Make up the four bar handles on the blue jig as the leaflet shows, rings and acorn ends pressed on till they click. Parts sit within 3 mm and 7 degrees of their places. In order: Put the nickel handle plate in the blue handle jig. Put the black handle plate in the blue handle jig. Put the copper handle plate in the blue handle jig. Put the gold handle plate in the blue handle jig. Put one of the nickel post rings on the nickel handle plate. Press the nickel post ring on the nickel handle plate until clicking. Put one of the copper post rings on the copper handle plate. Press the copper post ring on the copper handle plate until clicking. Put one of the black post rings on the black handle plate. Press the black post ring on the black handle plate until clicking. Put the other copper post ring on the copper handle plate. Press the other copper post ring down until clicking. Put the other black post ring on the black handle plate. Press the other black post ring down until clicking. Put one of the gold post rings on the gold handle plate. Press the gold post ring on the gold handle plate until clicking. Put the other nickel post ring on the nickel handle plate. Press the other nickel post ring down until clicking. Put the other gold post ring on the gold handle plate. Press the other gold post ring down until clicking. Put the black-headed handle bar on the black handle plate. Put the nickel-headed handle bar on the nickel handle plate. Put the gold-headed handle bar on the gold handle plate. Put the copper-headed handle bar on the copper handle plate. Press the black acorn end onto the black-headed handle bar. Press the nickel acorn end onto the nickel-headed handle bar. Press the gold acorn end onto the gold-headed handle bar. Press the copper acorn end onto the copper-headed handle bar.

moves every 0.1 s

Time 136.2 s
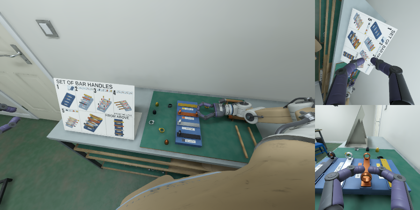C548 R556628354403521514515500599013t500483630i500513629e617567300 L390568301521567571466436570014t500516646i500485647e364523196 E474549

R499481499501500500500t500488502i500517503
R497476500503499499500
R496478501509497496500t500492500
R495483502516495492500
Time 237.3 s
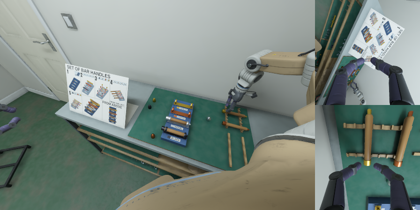C548 R608634363500600500466500406029t500477646i500523646e612538316 L390568301521567571466436569014t500516646i500485647e364523196 E474549

R499502499
R498505499
R498509499
R499512499
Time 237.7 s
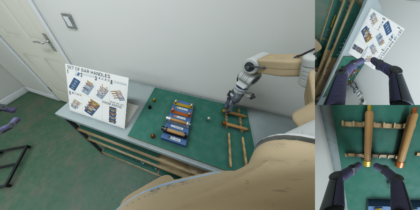C548 R607637364500600500466500406029t500477646i500523646e611539317 L390568301521567571466436569014t500516646i500485647e364523196 E474549

R500513498
R500511498t500505500i500496501
R499507499
R500503499t500506500i500495500
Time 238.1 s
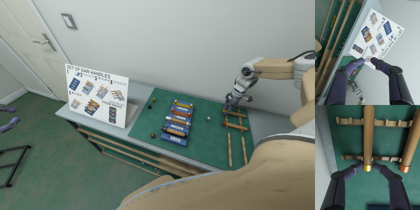C548 R607642363500600500466500406022t500481646i500520647e610541318 L390568301521567571466436569014t500516646i500485647e364523196 E474549

R500501499t500500499i500494500
Rt500502499i500497499
Rt500514495i500481492
Rt500525489i500466482
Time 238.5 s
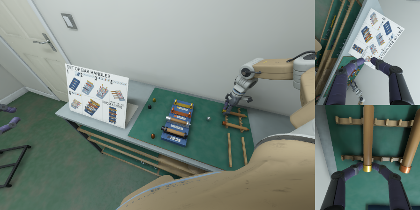C548 R607642363500600500466500406018t500482646i500517646e609541318 L390568301521567571466436569014t500516646i500485647e365523196 E474549

Rt500532482i500457472
Rt500531483i500458473
hold
R500494499i500457473
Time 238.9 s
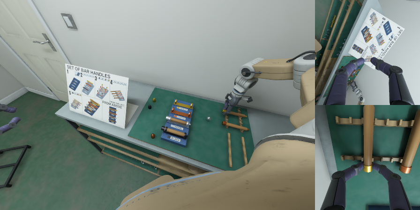C548 R607642363500600500466500406017t500484645i500517646e609541318 L390568301521567571466436569014t500516646i500485647e364523196 E474549

R500490499
R499485499
R499481498
R499476498
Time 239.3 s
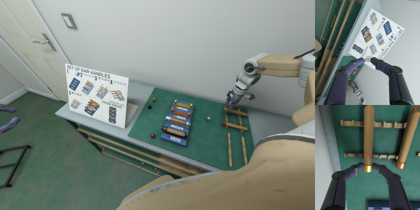C548 R607637363500600500466500406017t500484645i500517646e611539316 L390568301521567571466436569014t500516646i500485647e364523196 E474549

R500476498
R500484499
hold
hold
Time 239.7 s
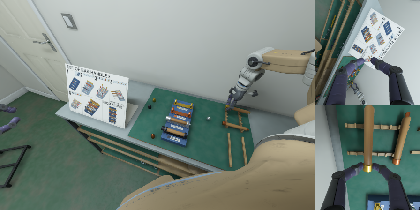C548 R607631364500600500466500406017t500484645i500517646e613537315 L390568301521567571466436569014t500516646i500485647e364523196 E474549

hold
hold
B505505500
B515515500
R497497499 B525525500
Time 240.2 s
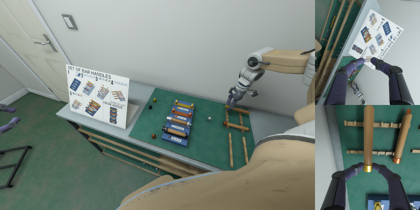C548 R606632364499600500466500406017t500484645i500517646e610537316 L389568301521567572467436569014t500516646i500485647e362524197 E474549

B533533501
B538537501
B539539501
B535535501
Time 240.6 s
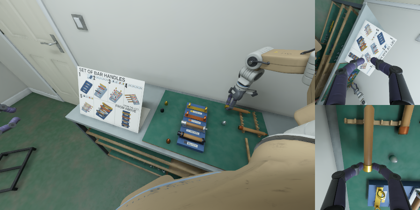C549 R607631363500600500466500406017t500484645i500517646e613537315 L390569301522567571466437570014t500516646i500485647e365523196 E474549

B530530500
B521521500
B511511500
hold
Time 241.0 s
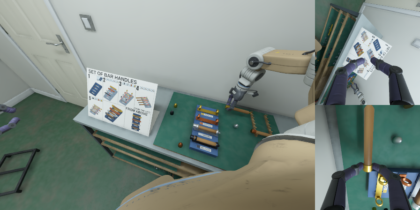C549 R608631363500600500466500406017t500484645i500517646e615537314 L391569300522567571466437569014t500516646i500485647e366523195 E474549

hold
hold
hold
hold
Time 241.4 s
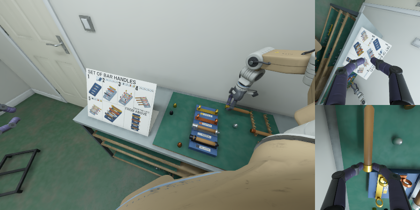C548 R607631363500600500466500406017t500484645i500517646e612537315 L390568301521567571466436569014t500516646i500485647e364523196 E474549

hold
hold
R498486499
R493473500
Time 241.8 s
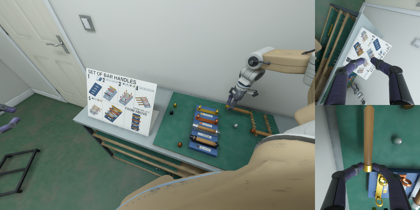C548 R607630363500600500466500406017t500484645i500517646e613536315 L390568301521567571466436569014t500516646i500485647e364523196 E474549

R484462502
R473459503499500499500
R456468507
R443483509499500498500e471485523
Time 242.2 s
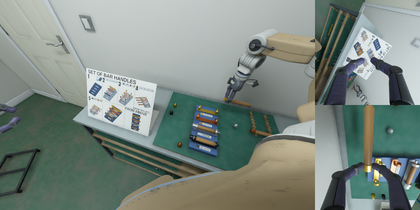C548 R596615366500600500466500406017t500484645i500517646e610532317 L390568301521567571466436569014t500516646i500485647e364523196 E474549

R435493510e460486528
R434497511e455491528
R435498510499500499500e450492526
R434498510e444494524
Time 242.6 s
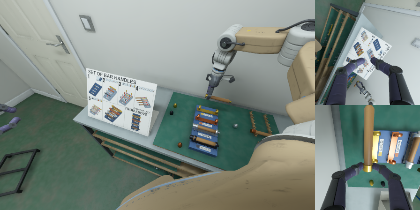C548 R573614370502600499466500406017t500484645i500517646e593527328 L390569301521567571466436569014t500516646i500485647e365523196 E474549

R435498511500500499500e441497520
R436500511
R439507510
R445516509500500499500
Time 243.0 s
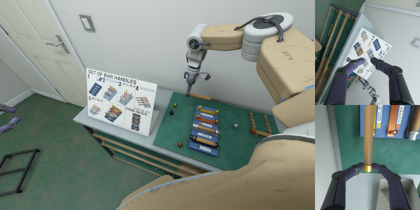C548 R543616375504600498466500406017t500484645i500517646e569528334 L390569300521567571466436569014t500516646i500485647e365523196 E474549

R460530506
R479539502
R496535499
R505526498
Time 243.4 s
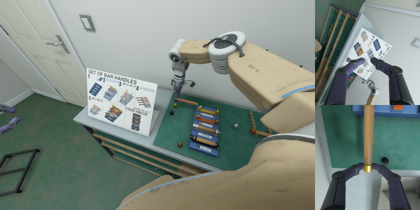C548 R531630377505600498466500406017t500484645i500517646e553539334 L390569300521567571466436569014t500516646i500485647e365523195 E474549

R506513498
hold
hold
hold
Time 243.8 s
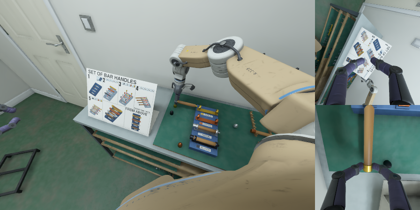C548 R532633377505600498466500406017t500484645i500517646e553541334 L390569300521567571466436569014t500516646i500485647e365524196 E474549

hold
hold
R503498498
hold
hold
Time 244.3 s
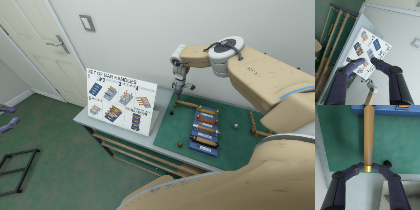C548 R532633377505600499466500406017t500484645i500517646e554541334 L390569300522567571466436569014t500516646i500485647e365524196 E474549

hold
R506500497
R511501495500501500500
R512500495
R511498495
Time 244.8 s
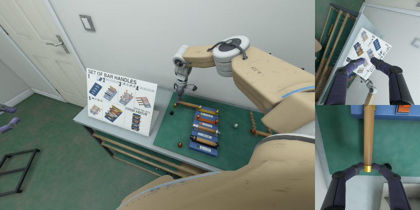C548 R535634376505600499465500406017t500484645i500517646e558540335 L390569300522567571466436569014t500516646i500485647e365524196 E474549

R509498495
R507499496
R504499497
hold
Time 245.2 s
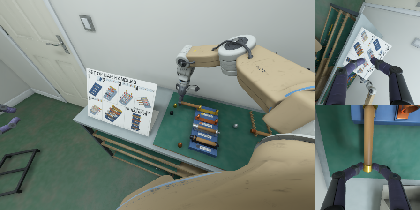C548 R538634375505600499465500406017t500484645i500517646e561540335 L390569300522567571466436569014t500516646i500485647e365524196 E474549

hold
hold
R508498496
R516498493
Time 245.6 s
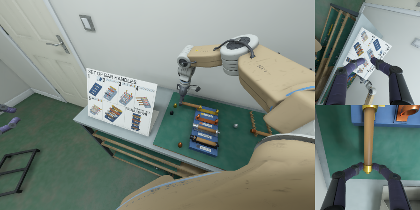C548 R540634374505600498465500406017t500484645i500517646e563540335 L390569300522567571466436569014t500516646i500485647e365524196 E474549

R525498490
R531499488
R535499487
R533498487
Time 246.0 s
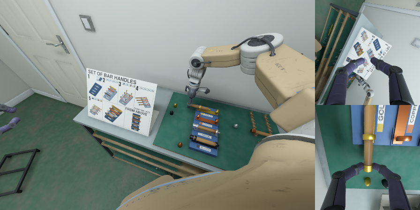C548 R552634370505600499465500406017t500484645i500517646e576538334 L390569300522567571466436569014t500516646i500485647e365524196 E474549

R528498489
R523499491
R517499493
R513499494
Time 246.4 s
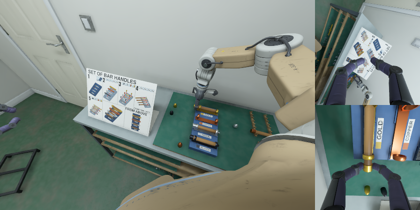C548 R561634367504600499465500406017t500484645i500517646e586537331 L390569300521567571466436569014t500516646i500485647e365524196 E474549

R509499495
R506498497
R503498498
hold
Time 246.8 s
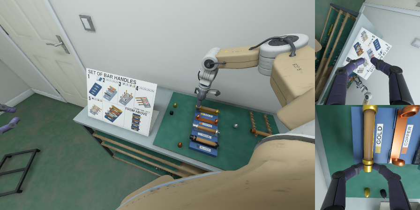C548 R563634366505600498465500406017t500484645i500517646e589537330 L390569300521567571466436569014t500516646i500485647e365524196 E474549

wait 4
R499499499
hold
hold
hold
Rt500516493i500476489
Rt500499500i500499500
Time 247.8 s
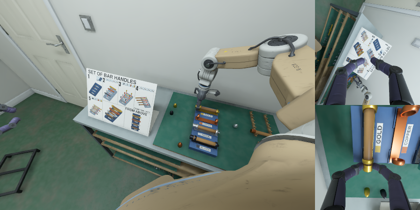C548 R562634366505600498465500406018t500483645i500517646e588537331 L390569300521567571466436569014t500516646i500485647e365523196 E474549

Rt500498500i500502500
Rt500496500i500504500
R501498499t500495500i500505500
R501496499t500494500i500505500
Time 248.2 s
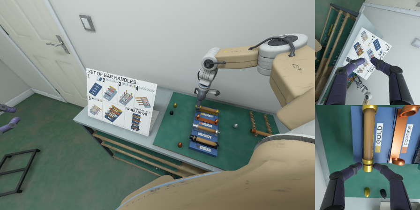C548 R562634366505600498465500406028t500478646i500522647e588537331 L390569300521567571466436569014t500516646i500485647e365523196 E474549

R501492499t500497500i500503500
R499487499t500500501i500500499
R493481502t500501500i500499500
R484479505
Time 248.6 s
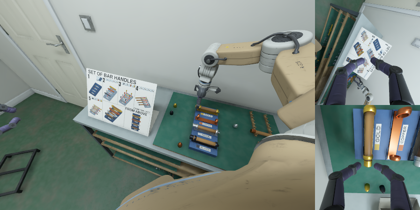C548 R560628367505600499465500406030t500476646i500523646e588535330 L390569300521567571466436569014t500516646i500485647e365524196 E474549

R473485509 L500499499
R469493510
R478498506
R491499501
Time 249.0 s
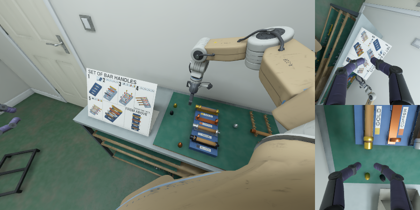C548 R551626370505600498465500406030t500477646i500523647e579534333 L390569300522567571466436569014t500516646i500485647e365523196 E474549

R500499499
hold
R501498499
B500500499
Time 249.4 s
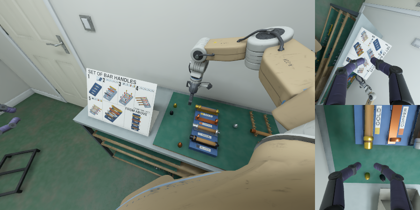C548 R551626370505600498465500406030t500477646i500523647e578534334 L390569300521567571466436569014t500516646i500485647e365524196 E474549

B500500489
B500500472
B500500455
B500499446
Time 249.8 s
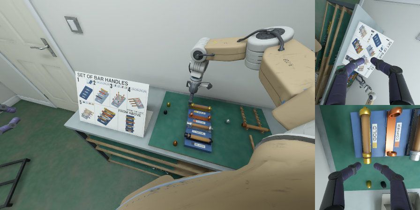C548 R551626371505600498465500406030t500477646i500523647e576534335 L390569300522567571466436569014t500516646i500485647e366524193 E474549

B500499446
B500500455
B500500472
hold
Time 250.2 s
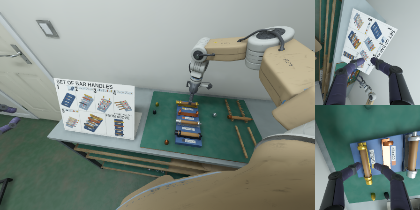C548 R551626370505600498465500406030t500477646i500523647e578534334 L390569300521567571466436570014t500516646i500485647e365523195 E474549

hold
hold
R510494496
R522490492500499500500
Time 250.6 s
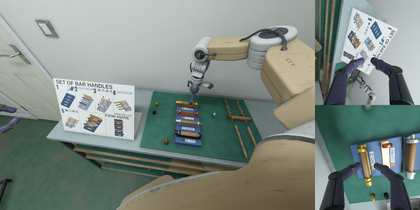C548 R552625370505600498465500406030t500477646i500523647e580533333 L390569300522567571466436569014t500516646i500485647e365523196 E474549

R536490488500497501500
R547494486500496501500
R554498484500495501500
R558499483500494501500
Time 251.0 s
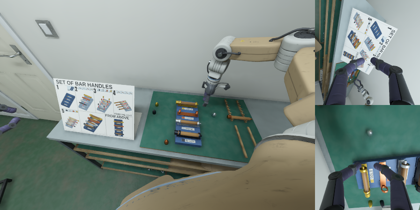C548 R572623364503600499471500404030t500477646i500523647e597532327 L390569300522567571466436569014t500516646i500485647e365524196 E474549

R561499481500493502500
R562498481500493502500
R560500481500494501500
R557503481500494500500
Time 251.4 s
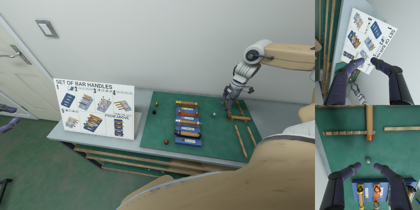C548 R598623357501600500481500402030t500477646i500523647e615534313 L390569301522567571466436569014t500516646i500485647e364524196 E474549

R547512485501495500500
R535520488501496500500
R520523493500497500500
R509520496500499500500
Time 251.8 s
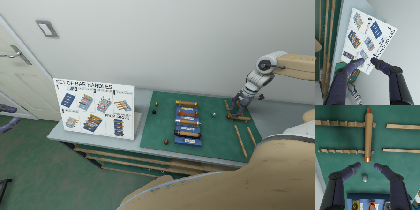C548 R610632353500600499486499401030t500477646i500523647e620538306 L390569301521567571466436569014t500516646i500485647e364523196 E474549

R503511498
hold
hold
hold
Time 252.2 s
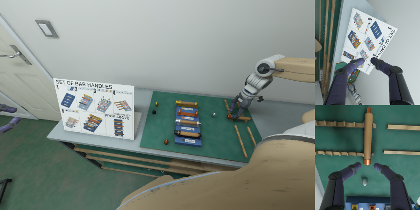C548 R611634353500600500486500401030t500477646i500523647e620538307 L390569301521567571466436569014t500516646i500485647e364523196 E474549

hold
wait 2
R499502500
R498506500
R499510499
